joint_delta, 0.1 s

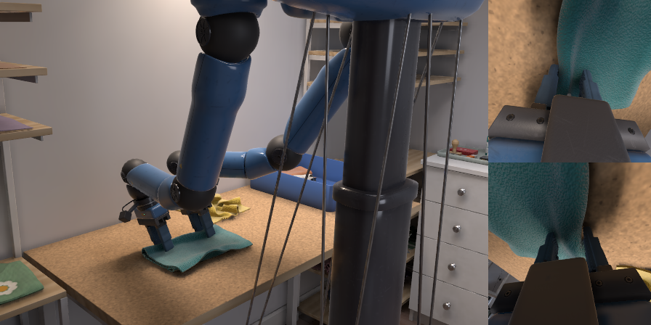R joints -27 25 61 -4 -104 -66, 470 -39 24, -26 -21 -94, 96 1 -26, 40. L joints -8 16 74 14 -103 -78, 473 107 23, -25 -21 -95, -97 -1 26, 34. Torso joints 706. Base. Camera -632 842 615, 70 -66 -26, -68 -73 1

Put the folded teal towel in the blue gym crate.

R501507486503491498496 L500506489502490503498 B500500500
